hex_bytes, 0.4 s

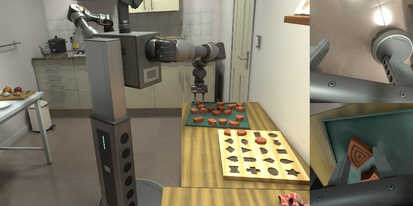R 280 620 1720, 0 100 0, 99 0 -11, 40. L -352 337 2019, 0 100 0, 76 0 -65, 110. Base. Camera 1433, -2 34 94, 100 5 0

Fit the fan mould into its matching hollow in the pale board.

7C581D62E80080283AB65800800800800800800000800800800
